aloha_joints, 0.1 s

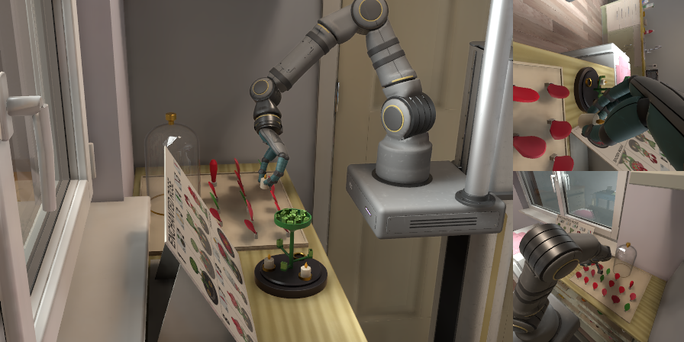R joints 61 26 56 120 32 53 -158, 415 76 135, 42 26 -87, -51 86 1, 14, tips 12 25 105, 19 51 106, 4 52 105. Torso joints 587. Base. Camera 626 1455 711, -13 -92 -37, -99 13 1
[1.059, 0.452, 0.985, 2.093, 0.561, 0.933, -2.759, 0.17, 0.012, 0.025, 0.105, 0.019, 0.051, 0.106, 0.004, 0.052, 0.105, 0.587, 0.000, 0.000, 0.000]

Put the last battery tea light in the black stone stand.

[1.023, 0.338, 1.131, 2.167, 0.624, 0.987, -2.738, 0.00, 0.014, 0.037, 0.101, 0.018, 0.042, 0.103, 0.004, 0.049, 0.103, 0.587, 0.000, 0.000, 0.000]
